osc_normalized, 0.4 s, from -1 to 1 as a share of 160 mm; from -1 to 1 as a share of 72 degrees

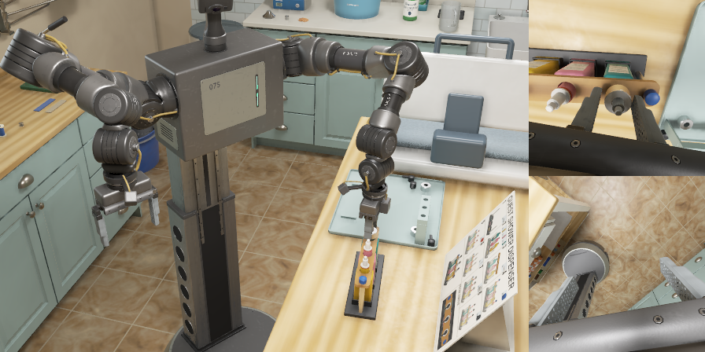R 418 -476 407, 0 0 -100, 0 -100 0, 110. L 509 187 145, -1 0 -100, -49 87 0, 41. Base. Camera 1488 -884 1230, -69 50 -53, 60 80 -3

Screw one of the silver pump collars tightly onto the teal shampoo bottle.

[0.000, 0.000, 0.000, 0.000, 0.000, 0.000, -1.00, 0.003, 0.000, 0.003, 0.009, -0.009, 0.601, 0.25, 0.000, 0.000, 0.000]
